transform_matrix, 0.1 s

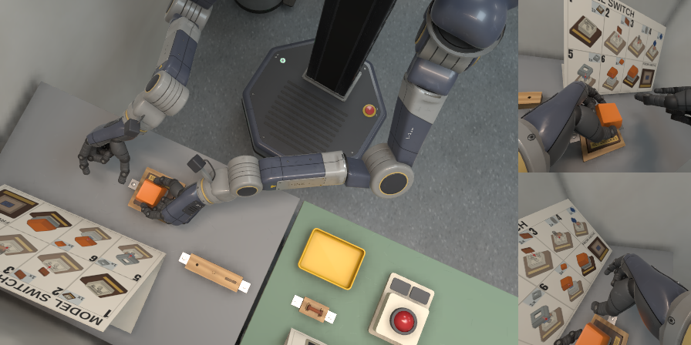R 606 -252 127, 73 24 -64, 31 -95 0, 42, tips 15 7 124, 15 86 125, 6 44 74, -10 40 66, -21 40 59. L 591 -155 72, 8 -82 -57, -100 -10 -1, 30, tips 15 -14 124, 15 -74 125, 7 -45 63, -10 -42 56, -22 -42 51. Base. Camera 594 125 1171, -15 -9 -98, -53 85 0
right matrix: 0.611 0.307 0.730 0.606 0.195 -0.952 0.237 -0.252 0.767 -0.003 -0.641 0.127; gripper: 0.042; thumb: 0.015 0.007 0.124; index: 0.015 0.086 0.125; middle: 0.006 0.044 0.074; ring: -0.010 0.040 0.066; little: -0.021 0.040 0.059
left matrix: 0.046 -0.995 0.085 0.591 -0.568 -0.096 -0.818 -0.155 0.822 -0.010 -0.569 0.072; gripper: 0.030; thumb: 0.015 -0.014 0.124; index: 0.015 -0.074 0.125; middle: 0.007 -0.045 0.063; ring: -0.010 -0.042 0.056; little: -0.022 -0.042 0.051
base: 0.000 0.000 0.000

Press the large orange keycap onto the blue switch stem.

right thumb: 0.015 0.008 0.124; middle: 0.006 0.044 0.073; ring: -0.010 0.040 0.065; little: -0.022 0.040 0.058
left matrix: 0.046 -0.995 0.085 0.591 -0.568 -0.096 -0.817 -0.154 0.822 -0.010 -0.570 0.071; gripper: 0.015; thumb: 0.016 -0.034 0.121; index: 0.017 -0.055 0.121; ring: -0.011 -0.042 0.056; little: -0.021 -0.041 0.051
